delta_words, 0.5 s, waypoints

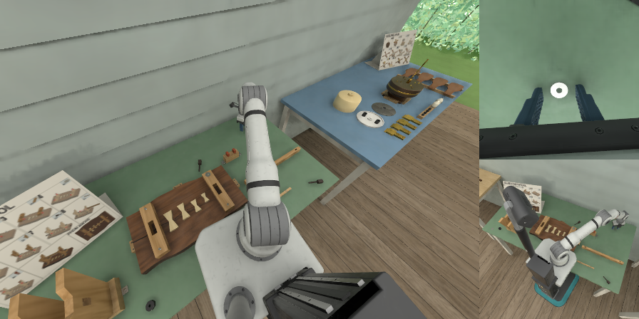R 25 756 820, 0 100 0, 43 0 90, 45. Base. Camera 777, 0 81 59, 100 0 0

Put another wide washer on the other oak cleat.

R down 10 tipaway 0 B500500500
